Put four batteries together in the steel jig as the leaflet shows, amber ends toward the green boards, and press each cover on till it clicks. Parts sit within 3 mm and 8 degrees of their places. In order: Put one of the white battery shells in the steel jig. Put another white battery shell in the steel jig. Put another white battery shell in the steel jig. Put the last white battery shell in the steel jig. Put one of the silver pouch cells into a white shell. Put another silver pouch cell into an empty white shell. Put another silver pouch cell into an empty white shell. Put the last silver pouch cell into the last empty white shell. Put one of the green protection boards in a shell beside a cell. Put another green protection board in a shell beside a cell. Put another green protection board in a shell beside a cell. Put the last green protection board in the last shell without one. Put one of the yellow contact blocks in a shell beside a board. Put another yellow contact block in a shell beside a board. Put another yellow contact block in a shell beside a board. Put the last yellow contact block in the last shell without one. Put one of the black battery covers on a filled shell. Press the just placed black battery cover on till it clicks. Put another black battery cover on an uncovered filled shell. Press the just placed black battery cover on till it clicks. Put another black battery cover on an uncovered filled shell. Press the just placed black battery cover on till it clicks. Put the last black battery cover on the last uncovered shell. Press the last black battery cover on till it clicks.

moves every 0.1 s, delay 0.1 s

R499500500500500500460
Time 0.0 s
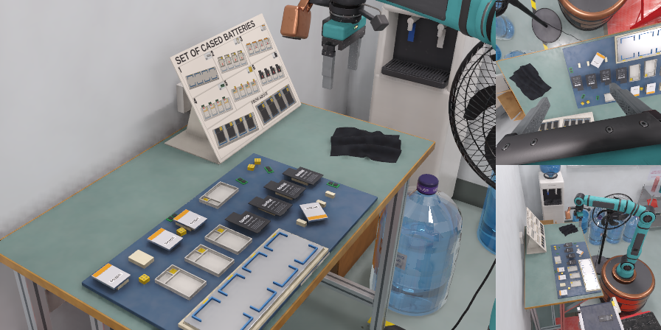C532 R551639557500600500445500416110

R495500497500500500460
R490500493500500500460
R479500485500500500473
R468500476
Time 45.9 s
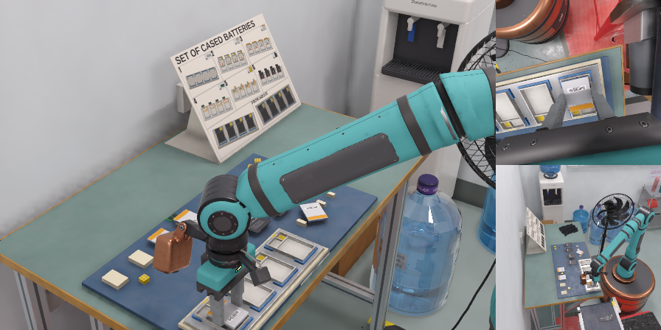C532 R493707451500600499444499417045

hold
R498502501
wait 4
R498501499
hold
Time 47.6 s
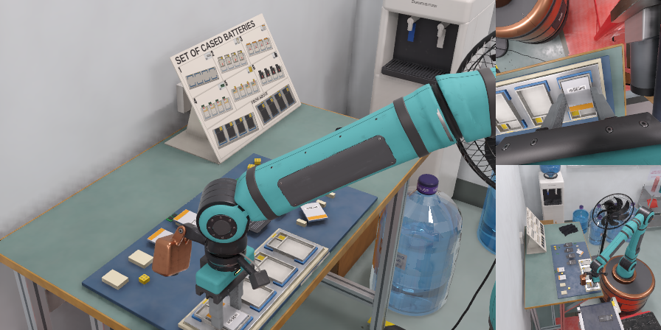C532 R493709451500600499444499417045

R499501500500500500508
hold
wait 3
R499497500
R497493502
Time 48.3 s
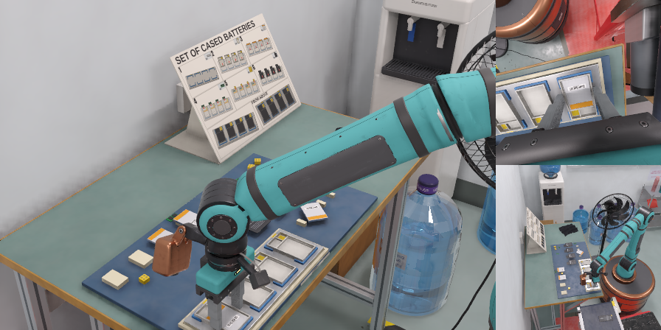C532 R493709451500600499444499417053

R490489514
R482488528
R473492543
R467495553
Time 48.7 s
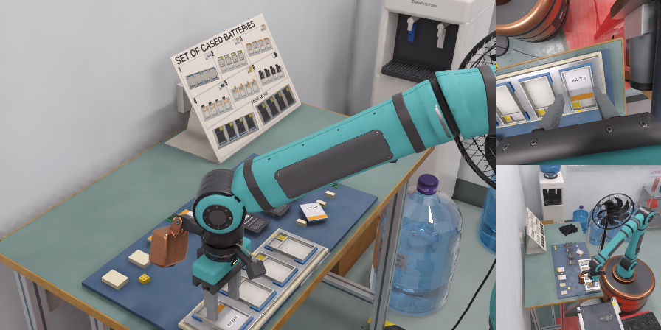C532 R489705457500600499444499417053

R464499558
R463500559
R463501559
R463501560
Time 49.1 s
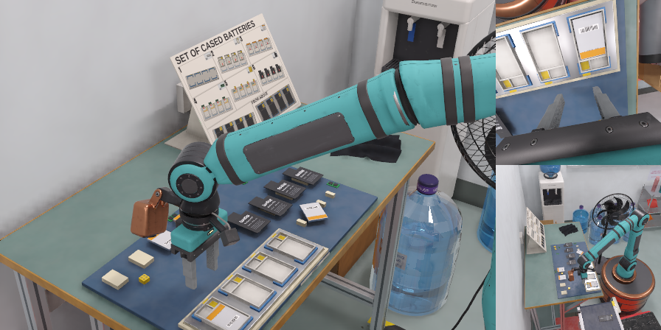C532 R477704477500600499443499418053

R463502560
R464502559
R467502554
R471502547
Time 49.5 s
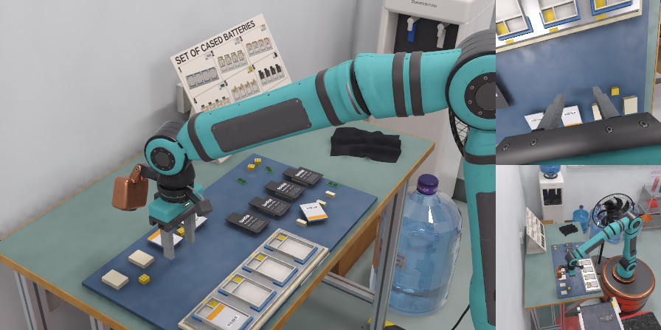C532 R465704498500600499443499418053

R479503534
R486505521
hold
R497502503
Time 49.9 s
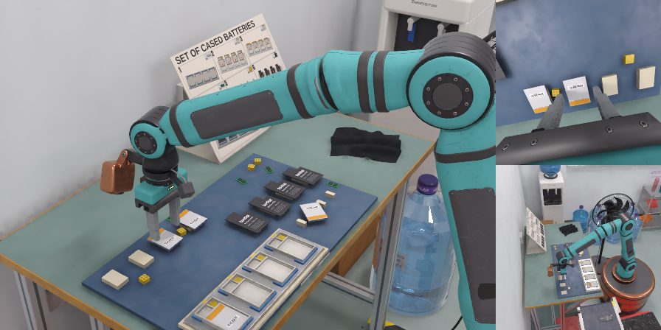C532 R458706509500600499443499417053

hold
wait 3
R501499498
hold
hold
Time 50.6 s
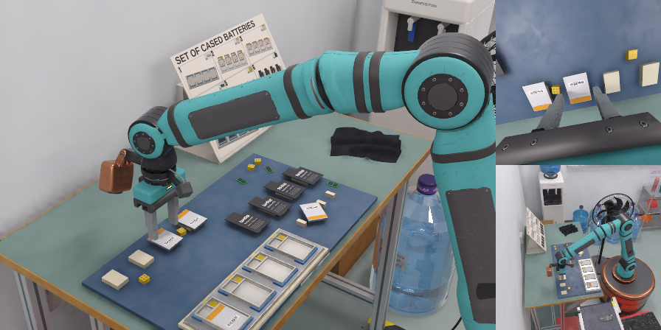C532 R458706510500600499444499417053

hold
hold
R500506499
R500511499
R500515499
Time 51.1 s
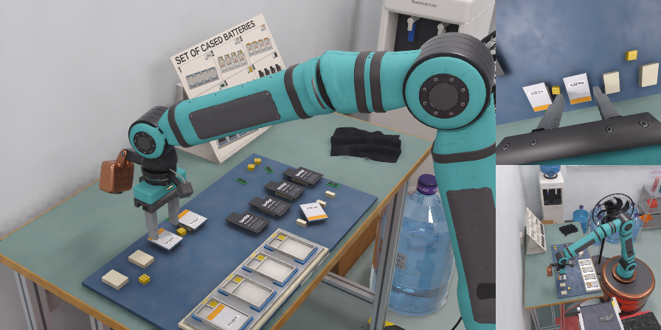C532 R458707510500600499444499417053

R500513499
R500510499
R500507499
hold
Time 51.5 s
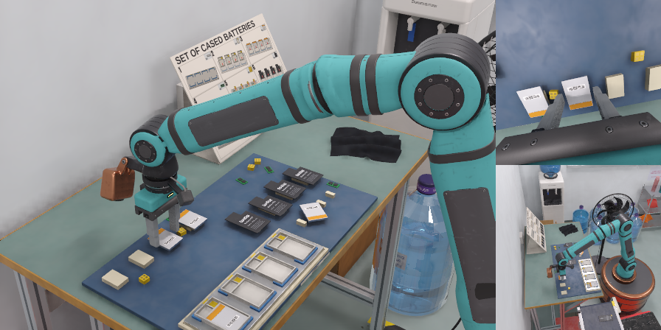C532 R458711510500600499444499417053

R500502499
hold
hold
R500500499500500500489
